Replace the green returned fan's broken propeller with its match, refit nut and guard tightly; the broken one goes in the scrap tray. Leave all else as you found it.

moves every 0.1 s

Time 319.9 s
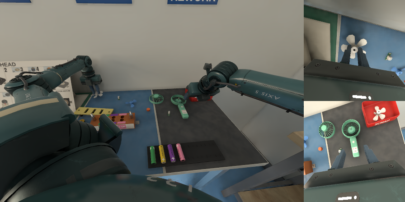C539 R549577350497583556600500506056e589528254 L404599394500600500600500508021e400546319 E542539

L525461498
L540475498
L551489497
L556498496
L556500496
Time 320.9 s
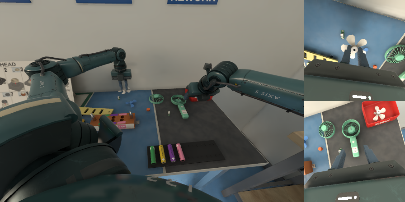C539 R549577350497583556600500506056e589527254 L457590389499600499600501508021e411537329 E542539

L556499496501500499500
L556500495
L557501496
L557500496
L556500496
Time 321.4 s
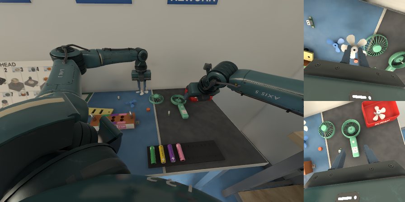C539 R549577350497583556600500506056e588527254 L486590387500600500600500508021e427529339 E542539

L556500496
L556501496e544490512
L557501495e547491510
L556500495e547494507
L556500495e549498505
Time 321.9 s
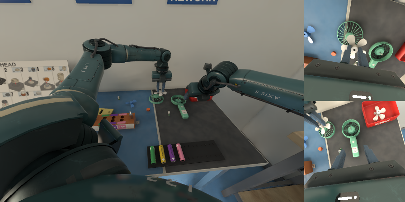C539 R549577350497583556600500506056e588527254 L515590385499600500600501508021e451525345 E542539

L556500496e551500502
L556501495e553503499
L554503495e551506495
L543511496e543511495
L530518498e531513495
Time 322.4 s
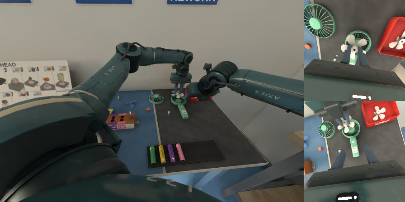C539 R549577350497583556600500506056e588527254 L541593383499600500600501509021e477528344 E542539

L515514499e516508497
L505505500
hold
hold
hold
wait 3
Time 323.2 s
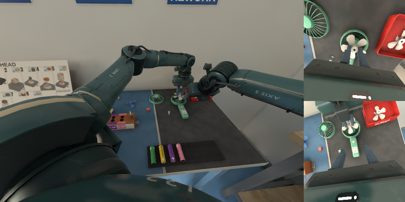C539 R549577350497583556600500506056e588527254 L544595382500600500600500508021e482530343 E542539

L500504499
L500508499
L500510499
L500509500
L500508500
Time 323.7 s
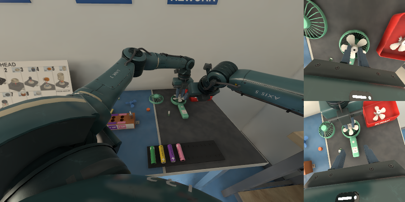C539 R549577350497583556600500506056e588527254 L544599382500600500600500509021e482531343 E542539

L500507500
L500504500
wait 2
L500500500
L500497500
L500493500
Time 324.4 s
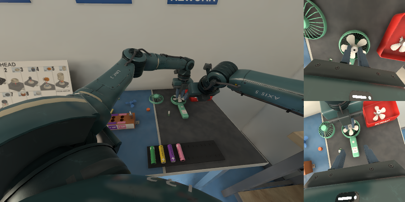C539 R549578350497583556600500506056e588527254 L544599382500600500600500508021e482532343 E542539

L500490500
L500490500
L500492500
L500495500
hold
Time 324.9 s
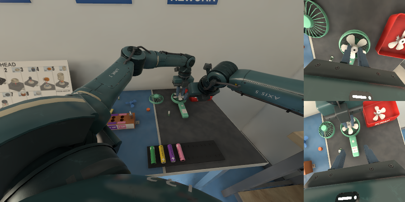C539 R549577350497583556600500506056e588527254 L544596382500600500600500508021e481530343 E542539

hold
hold
hold
hold
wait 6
L500504501
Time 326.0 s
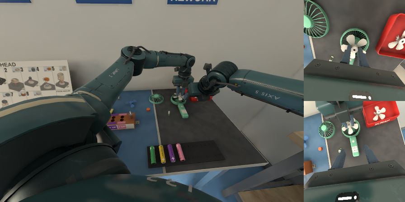C539 R549577350497583556600500506056e588527254 L544596382500600500600500508021e481530343 E542539

L500507503
L500509503
L500509501
L500508500
L500507500
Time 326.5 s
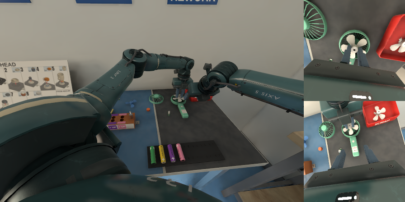C539 R549577350497583556600500506056e588527254 L544600383500600500600500508021e482533343 E542539

L500504500
hold
hold
L500500500
L500497500
L500493500
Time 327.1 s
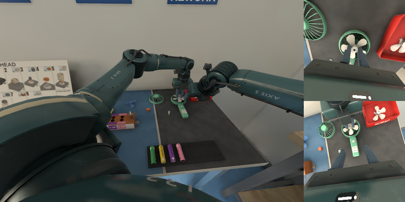C539 R549578350497583556600500506056e588527254 L544600383500600500600500508021e482533343 E542539

L500490500
L500490500
L500492500
hold
hold
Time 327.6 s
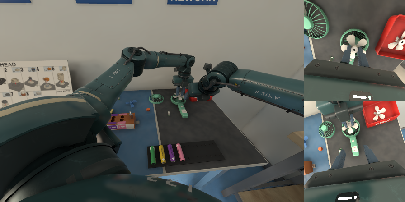C539 R549577350497583556600500506056e588527254 L544596383500600500600500508021e481531343 E542539

L500500500
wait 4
L500503501
L500506502
L500509502
L500509500e502502500
L500508499e501501500
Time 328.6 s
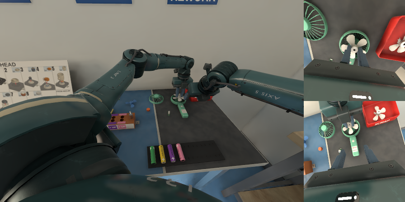C539 R549577350497583556600500506056e588527254 L544599383500600500600500509021e482532343 E542539

L500506500e501501500
hold
hold
L500504500
L500507500
L500510500
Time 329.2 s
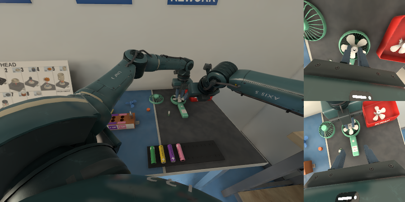C539 R549578350497583556600500506056e589528254 L544601384500600500600500509021e483533344 E542539

L500512500500501500515
L500511500
L500504500500500500500
hold
hold
hold
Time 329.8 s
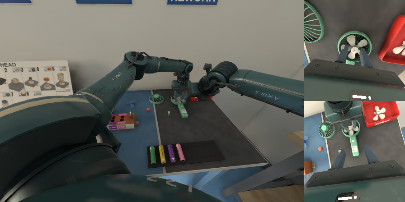C539 R549578350497583556600500506056e588528254 L544604383500600500600500508036e483534343 E542539

R497510506500500500506 L499484500500499500500
R494520512 L495470501500497500500
R492525514500499500500 L478469502500496500500
R494522513 L460480501500495500500e457481506
R496514509 L449490497500495500500
